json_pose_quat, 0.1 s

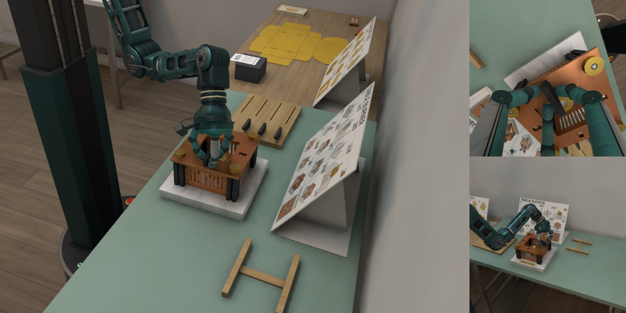R 475 -200 140, -3 1 -100, -48 88 2, 29, tips 0 -22 153, 20 11 153, -21 12 152. Base. Camera 759 -937 768, -23 75 -62, 94 33 5
{"arm": {"position": [0.475, -0.200, 0.140], "rotation": [0.014, 0.245, -0.969, -0.009], "gripper": 0.029, "thumb": [0.000, -0.022, 0.153], "index": [0.020, 0.011, 0.153], "middle": [-0.021, 0.012, 0.152]}, "base": [0.000, 0.000, 0.000]}

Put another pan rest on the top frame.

{"arm": {"position": [0.475, -0.200, 0.150], "gripper": 0.033, "thumb": [0.000, -0.025, 0.153], "index": [0.021, 0.012, 0.153], "middle": [-0.022, 0.012, 0.153]}}
